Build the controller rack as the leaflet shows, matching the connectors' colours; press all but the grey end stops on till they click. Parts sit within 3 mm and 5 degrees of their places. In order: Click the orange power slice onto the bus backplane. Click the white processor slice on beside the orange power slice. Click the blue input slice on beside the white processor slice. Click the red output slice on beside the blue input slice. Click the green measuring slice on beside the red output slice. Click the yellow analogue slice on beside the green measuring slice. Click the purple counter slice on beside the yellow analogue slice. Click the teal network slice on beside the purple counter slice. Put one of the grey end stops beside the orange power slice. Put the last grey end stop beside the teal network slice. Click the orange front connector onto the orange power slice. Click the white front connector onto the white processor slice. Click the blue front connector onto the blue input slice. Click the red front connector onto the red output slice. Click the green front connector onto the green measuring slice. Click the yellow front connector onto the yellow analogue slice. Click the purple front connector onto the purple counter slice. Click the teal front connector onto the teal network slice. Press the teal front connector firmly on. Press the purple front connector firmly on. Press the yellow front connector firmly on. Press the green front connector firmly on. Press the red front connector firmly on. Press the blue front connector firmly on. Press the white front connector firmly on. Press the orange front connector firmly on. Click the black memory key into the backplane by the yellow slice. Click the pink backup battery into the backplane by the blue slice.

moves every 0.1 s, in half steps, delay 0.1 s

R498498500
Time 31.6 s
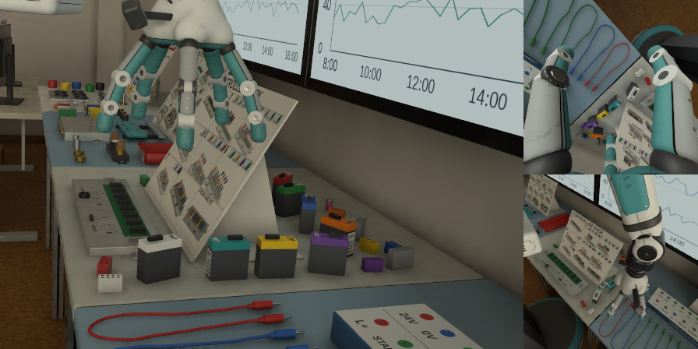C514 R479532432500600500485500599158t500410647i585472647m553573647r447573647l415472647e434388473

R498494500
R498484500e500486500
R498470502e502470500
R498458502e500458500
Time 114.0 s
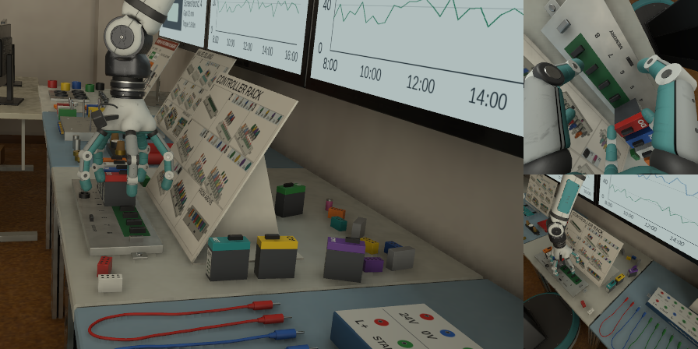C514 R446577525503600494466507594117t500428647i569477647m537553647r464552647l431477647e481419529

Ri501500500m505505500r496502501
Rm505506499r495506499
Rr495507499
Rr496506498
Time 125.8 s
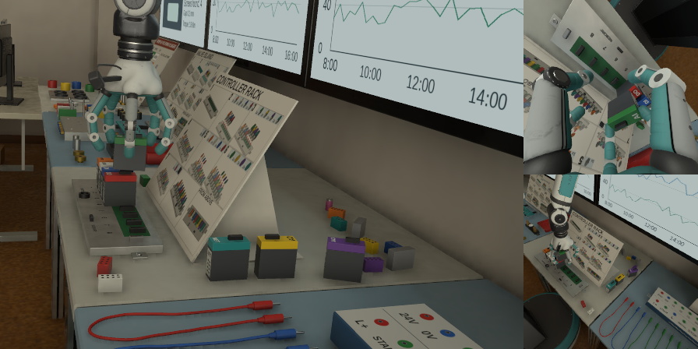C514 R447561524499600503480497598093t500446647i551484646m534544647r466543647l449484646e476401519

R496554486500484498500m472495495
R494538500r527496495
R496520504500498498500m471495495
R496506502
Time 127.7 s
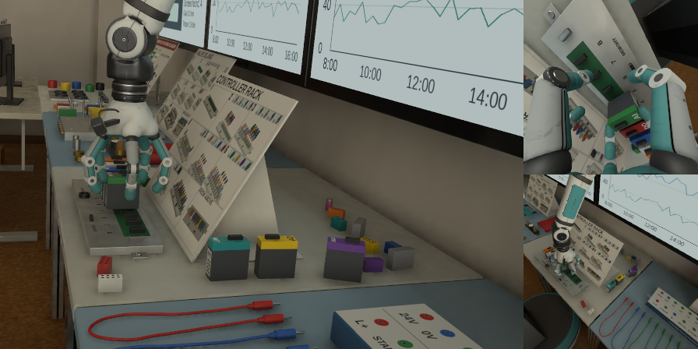C514 R447577520500600503467497594093t500446647i551484646m534544647r466543647l449484646e479418513

Rr534495492
hold
Rm464493491
Rr535495492
hold
Rm463493490r536495491
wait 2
R498504500m462493490r537495491
R498508500
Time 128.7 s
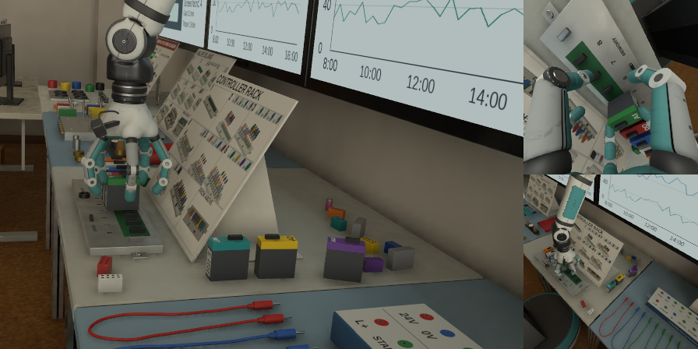C514 R447577520500600503467497594093t500446647i551484646m533544647r466544647l449484646e480418513

R498512500r537495490
R498516498m461493490r538495490
R498520498
R498520498r539495491
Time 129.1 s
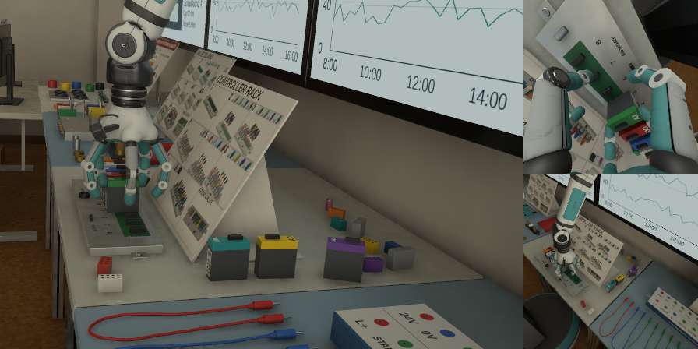C514 R447579520499600504467496594093t500446647i551484646m533543646r466543646l449484646e480420512

Rr540495491
Rm461494491
R500506500r542495491
R500494500m461495491
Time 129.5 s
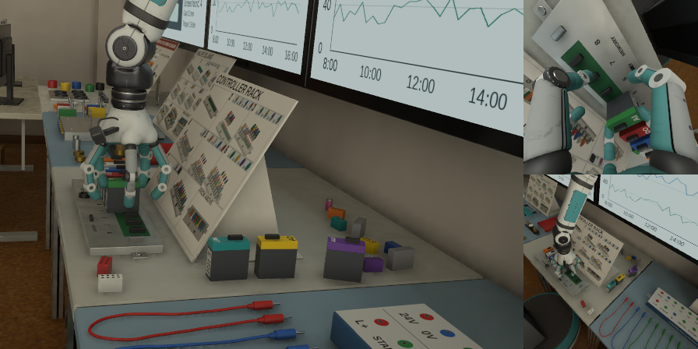C514 R446579520499600505468494594092t500446647i551484646m532542645r465543645l449484646e479421510

R500490500
R498488500
Rr542494490
hold
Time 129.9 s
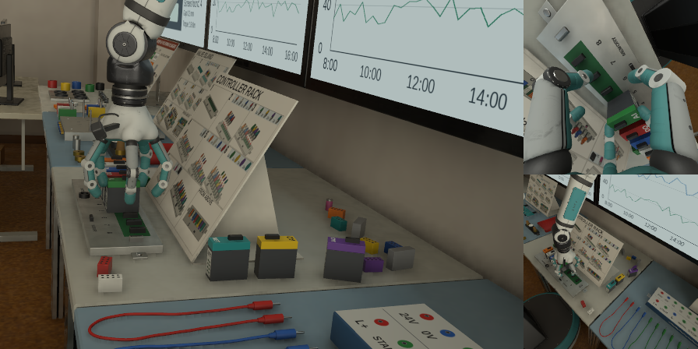C514 R447578520499600503467497595093t500446647i551484646m533543647r465543647l449484646e480419513

R498492498r542494489
hold
Rm460494489r542493488
Rm460494488
Rt500498500i502499500m461496489r541495488l498499500
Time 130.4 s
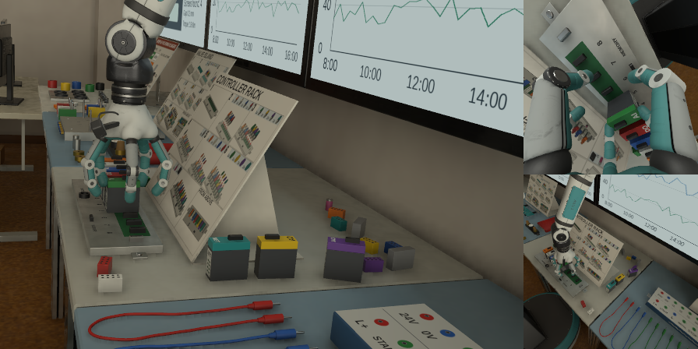C514 R447578520500600502467499594093t500446647i551484646m533543647r465543648l449484646e480419514

R500496496i503499500m462496489l497499500
R500500492i502499500l498499500
R502500490t500496500i504499500m464499490r539497489l496499500
R502498490t500498500i502500500m464497489r540495488l498500500
R504498490t500496500i504499500m466499490r539497489l496499500
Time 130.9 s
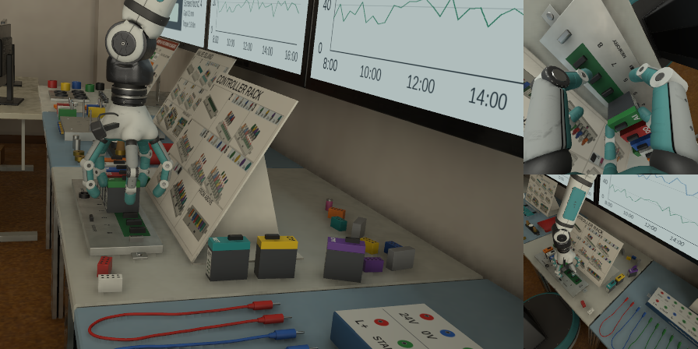C514 R447578519500600502467498594099t500443647i554483646m532547647r465547647l446482646e480419512

R502498490t500499500i502499500m465496490r539494489l498499500
R502498490t500495500i505498500m467497492r537496490l495498500
R502496490t500498500i502499500m467494492r537492490l498499500
R502496490t500495500i504499500m469496493r535494492l496499500
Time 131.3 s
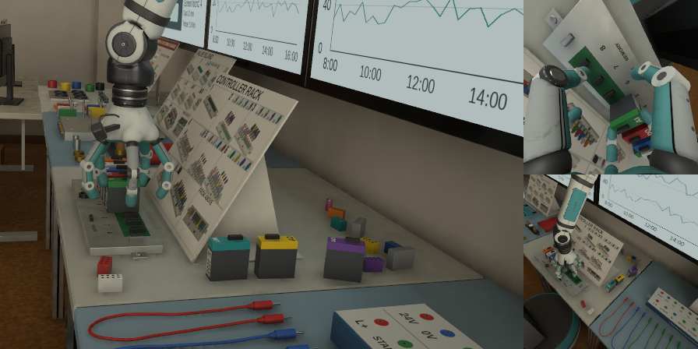C514 R447578518500600502467498594108t500440647i557481647m533553646r465553646l443481646e479419510

R502496490t500499500i502499500m468494493r536491492l498500500
R502496488t500495500i505498500m469496494r534493493l495499500
R502496488t500499500i502499500m469493494r535490493l498499500
R502496488t500496500i504499500m471494496r534492494l496498500
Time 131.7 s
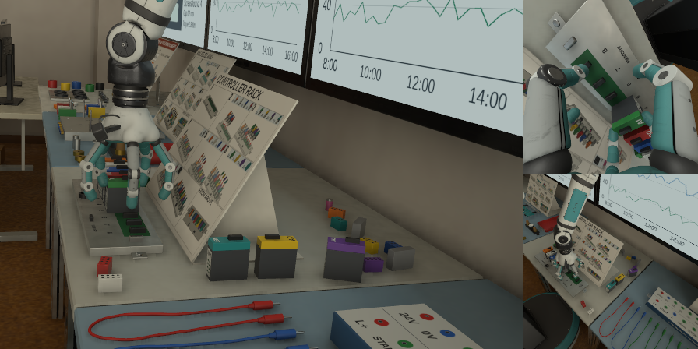C514 R448578517500600502467498595116t500436647i561480647m533558646r465558646l439481646e479419508

R502496488t500494500i506498500m474496497r530492496l494498500
Rt500493500i507498500m476496498r528491497l493498500
Rm477494498r527490497
Rm478493499r526489498
